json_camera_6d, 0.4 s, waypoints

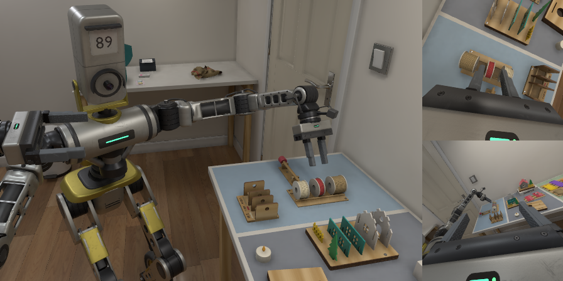R -259 -14 636, 96 -6 27, 25 60 -76, 110. L 330 64 991, 17 98 -6, -93 15 -33, 35. Base. Camera 626, -1 -89 -45
{"right": {"position": [-0.259, -0.014, 0.636], "rotation": [0.110, -0.798, -0.593, 0.250, 0.600, -0.760], "gripper": 0.110}, "left": {"position": [0.330, 0.064, 0.991], "rotation": [0.314, -0.115, -0.942, -0.933, 0.146, -0.329], "gripper": 0.035}, "base": [0.000, 0.000, 0.000]}

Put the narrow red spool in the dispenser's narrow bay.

{"right": {"position": [-0.259, -0.014, 0.636], "rotation": [0.110, -0.797, -0.593, 0.250, 0.600, -0.760], "gripper": 0.110}, "left": {"position": [0.332, 0.089, 1.008], "rotation": [0.198, -0.081, -0.977, -0.972, 0.113, -0.206], "gripper": 0.035}, "base": [0.000, 0.000, 0.000]}
